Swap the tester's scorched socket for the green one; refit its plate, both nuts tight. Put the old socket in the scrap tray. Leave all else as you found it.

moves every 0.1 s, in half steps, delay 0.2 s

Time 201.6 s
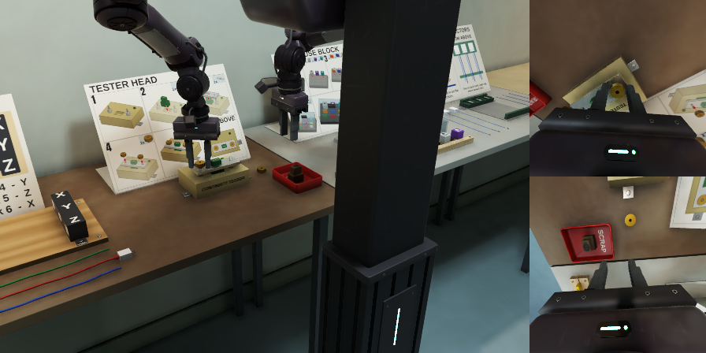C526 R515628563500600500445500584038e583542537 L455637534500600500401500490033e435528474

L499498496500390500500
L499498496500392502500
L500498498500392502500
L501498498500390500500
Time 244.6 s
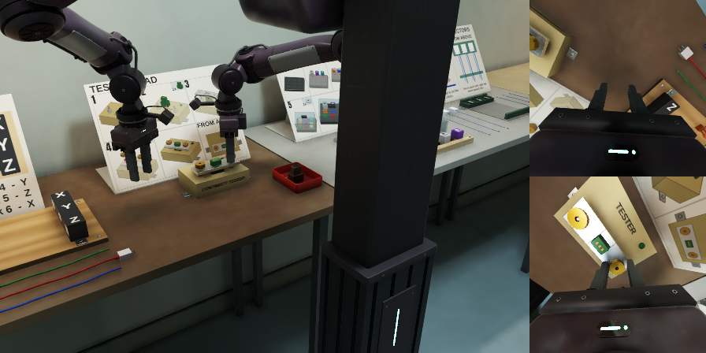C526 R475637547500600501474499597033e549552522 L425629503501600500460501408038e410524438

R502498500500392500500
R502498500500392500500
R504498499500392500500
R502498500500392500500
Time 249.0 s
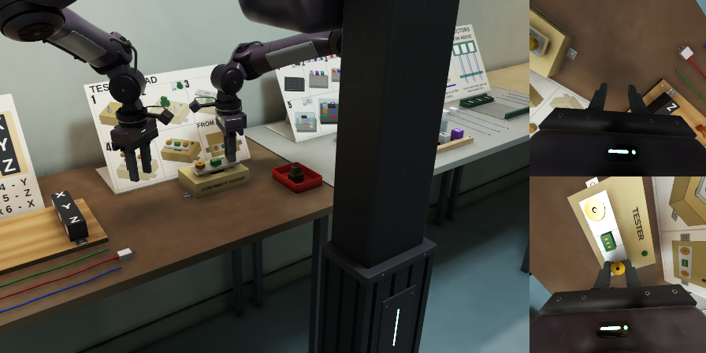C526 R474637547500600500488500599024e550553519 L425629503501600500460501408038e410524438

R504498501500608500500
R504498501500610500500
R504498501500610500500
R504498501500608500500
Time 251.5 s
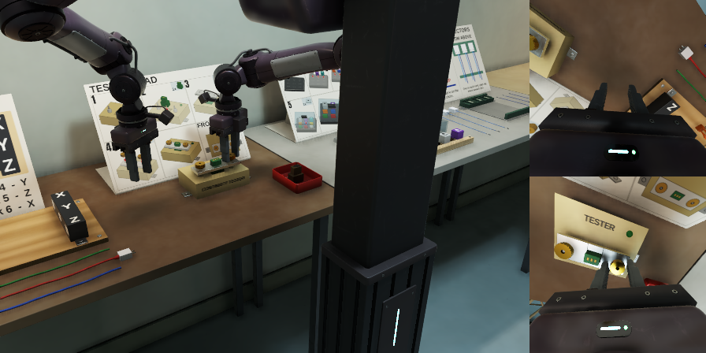C526 R475637547500600501536499593032e550555515 L425629503501600500460501408038e410524438

R504498499500392500500
R504498499498392500500
R504498499498392500500
R502498500500392500500
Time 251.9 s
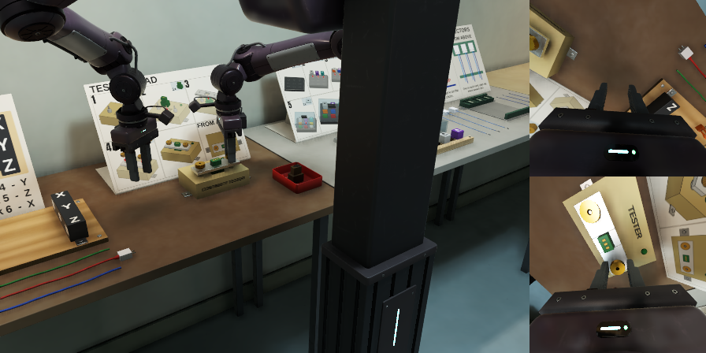C526 R475637547500600501455499589032e548550524 L425629503501600500460501408038e410524438

R502498500500392500500
R502496500500392500500
R502496500500392500500
R503498497500392500500
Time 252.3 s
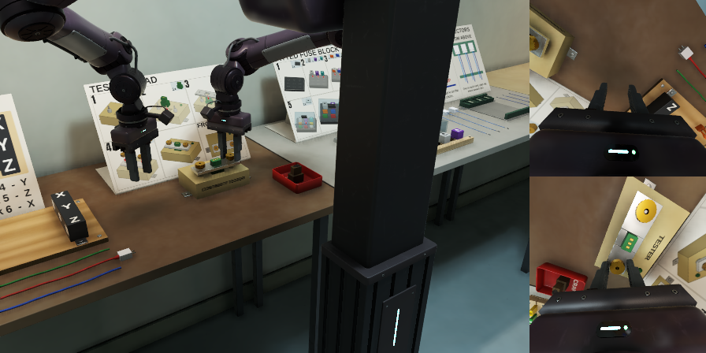C526 R475637547500600500404500527032e546544531 L425629503501600500460501408038e410524438

R503498497500392500500
R504498499500390500500
R502498500500390502500
R502498500499392502500
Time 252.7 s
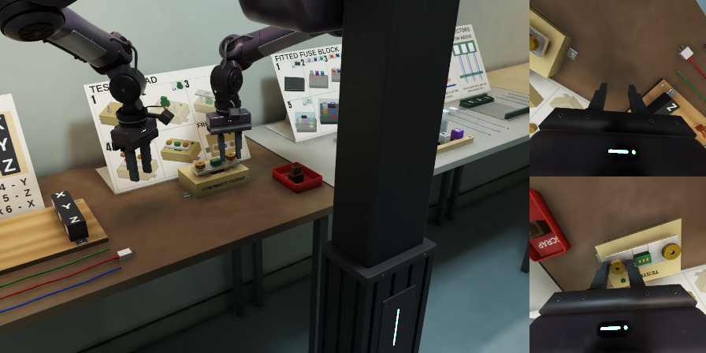C526 R475637547501600500415501447032e543538536 L425629503501600500460501408038e410524438

R504498499500392500500
R502496500500390500500
R501496498500390500500
R501498498500392500500
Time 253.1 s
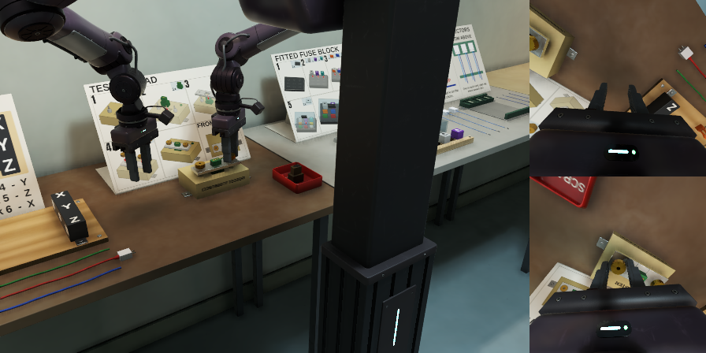C526 R475638547500600500483500401032e540533540 L425629503501600500460501408038e410524438

R504498499500392500500
R504498499500398500500
R504498499500436500500
hold
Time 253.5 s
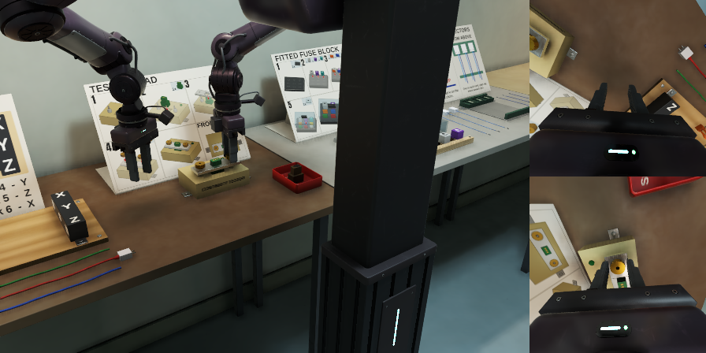C526 R475637547500600500561500421032e537527542 L425629503501600500460501408038e410524438

hold
hold
R504498499500502500482
R504498499500504500500
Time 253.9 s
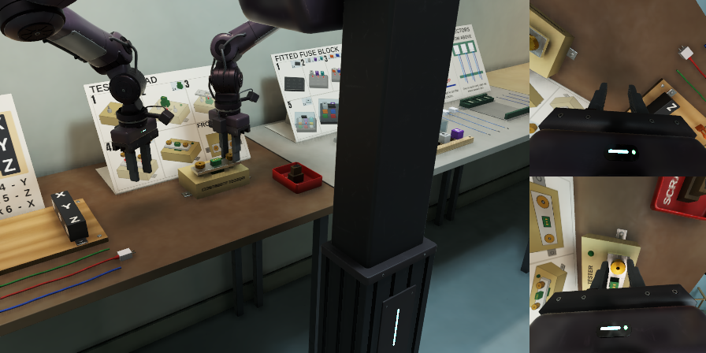C526 R475637547500600500574500433032e537526542 L425629503501600500460501408038e410524438

R504498499500510500500
R504498499500520500500
R502498500500554500500
R502498500500590502500
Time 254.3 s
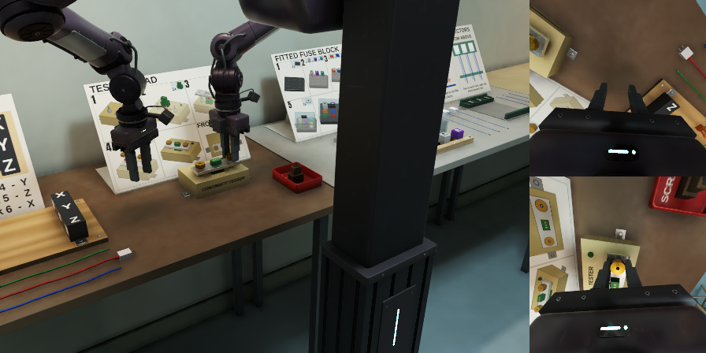C526 R475637547500600500569500427025e537527542 L425629503501600500460501408038e410524438

R502498500500606502500
R502498500500608500500
R502498500500610500500
R502498500500610500500
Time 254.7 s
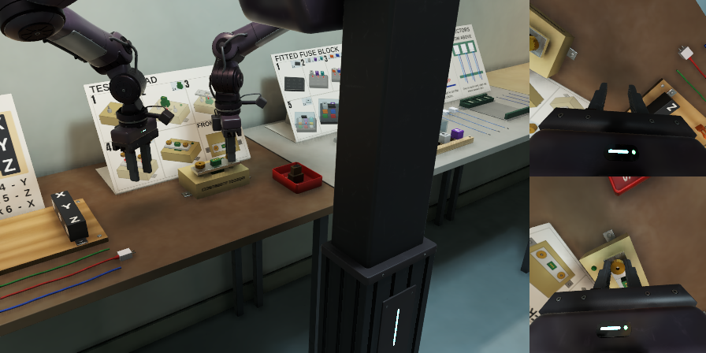C526 R475637547500600500501500400024e540532540 L425629503501600500460501408038e410524438

R502498500500610500500
R502498500500610502500e509528479
R502498500500608502500
R502498500500608500500
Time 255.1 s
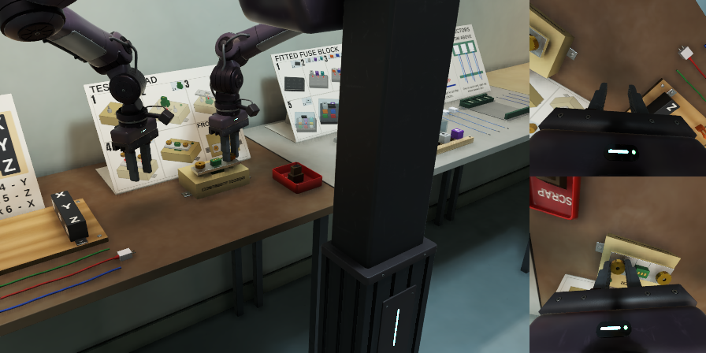C526 R475637547500600500426500432024e543538537 L425628503501600500460501408038e410524438

R502498500500610500500
R502498500500610500500
R502498500500610500500
R502498501500608500500
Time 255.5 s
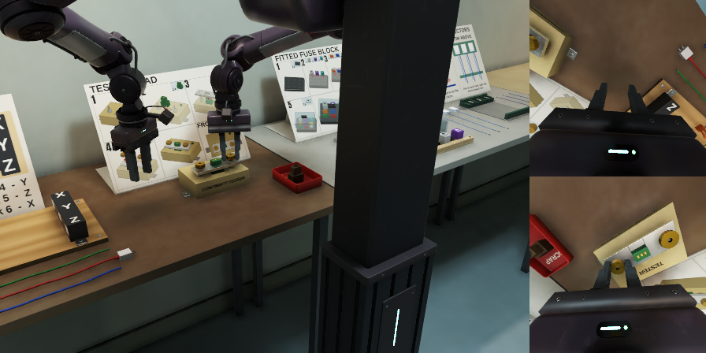C526 R475637547500600500400500509024e545543532 L425629503501600500460501408038e410524438

R502498501500608500500
R502498501500610500500
R502498501500610500500
R502498501500604500500
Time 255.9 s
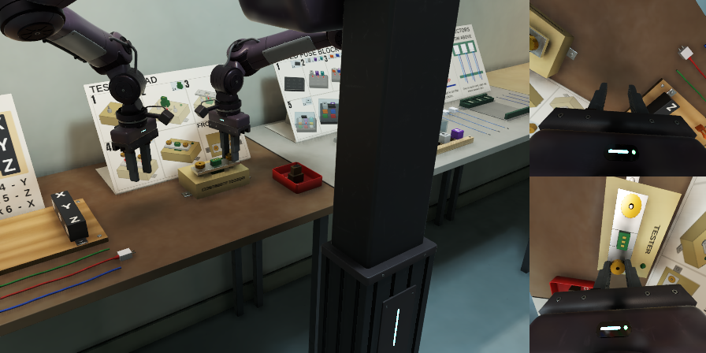C526 R475637547500600500440500580024e548548526 L425629503501600500460501408038e410524438

R504498501500578500500
R504498501500550500500
R504498501500538500500
R504498499500536500500
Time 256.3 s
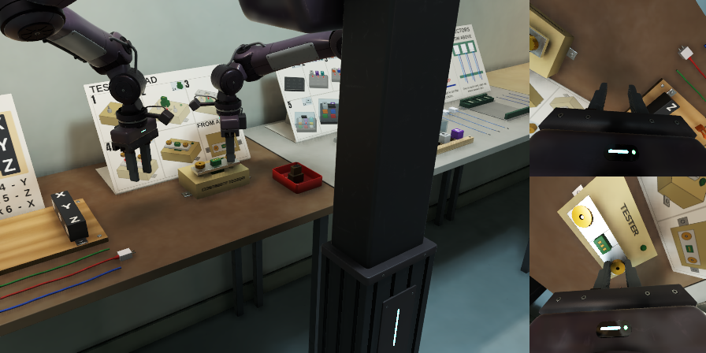C526 R475637547500600500496500600024e549552520 L425629503501600500460501408038e410524438

R504498499500536500500
R504498499500540500500
R504498499500566500500
R504498499500594500500
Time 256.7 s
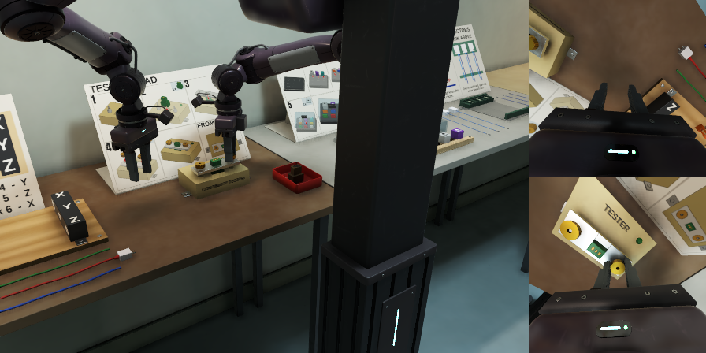C526 R475637547500600500526500597024e550554516 L425629503501600500460501408038e410524438

R504498499500606500500
R504498499500608500500
R504498499500608500500
R504498499500600500500
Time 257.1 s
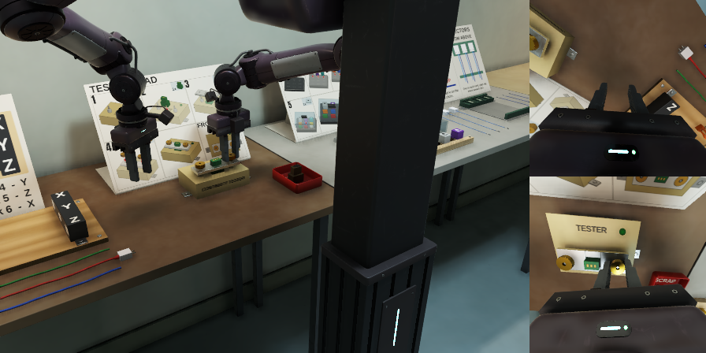C526 R475637547500600500586500551024e551558508 L425629503501600500460501408038e410524438

R504498499500562500500
hold
R504498499500502500500
hold
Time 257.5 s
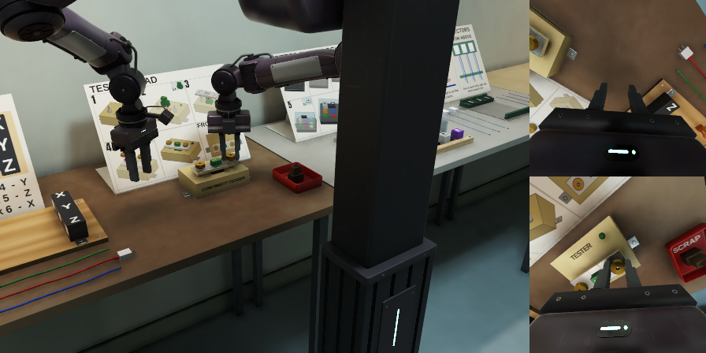C526 R475638547500600500600500505024e551559503 L425629503501600500460501408038e410524438

R504498499500500500500
hold
hold
hold
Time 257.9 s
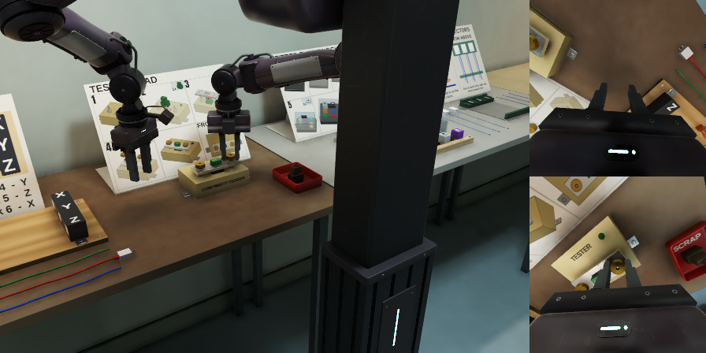C526 R475638547500600500600500504024e551559503 L425629503501600500460501408038e410524438

R504498499500494500510
R504498499500492500508
R504498499500488500500
R504498499500478500500
R504498499500442500500
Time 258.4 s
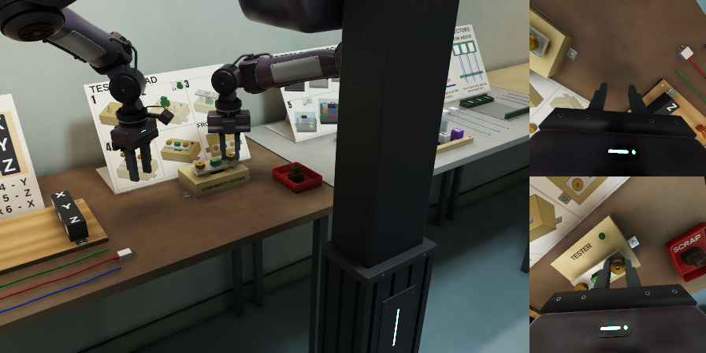C526 R475638547500600500600500507024e551559503 L425629503501600500460501408038e410524438

R502498500500406500500
R502498500500390500500
R504498499500386500500
R502498500500386500500
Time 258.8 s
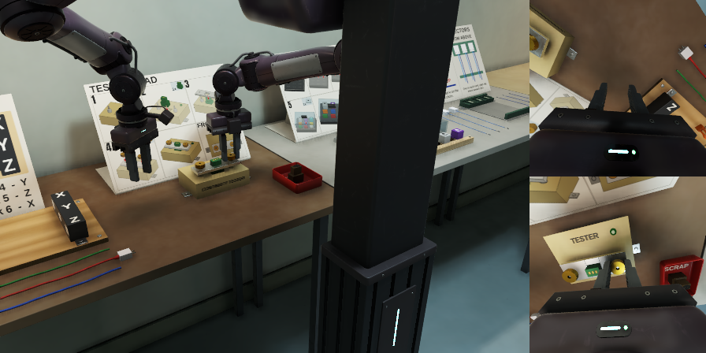C526 R475637547500600500579500561029e551558508 L425629503501600500460501408038e410524438

R500498498500388500500
R502498500500390500500
R503498497500392500500
R504498499500392500500
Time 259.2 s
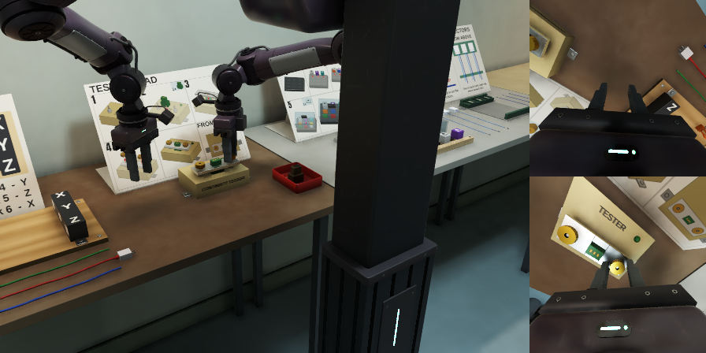C526 R474637547500600500505500600032e549554518 L425629503501600500460501408038e410524438

R504498499500390500500
R504498499498392500500
R501498498498392500500
R502498500500392500500
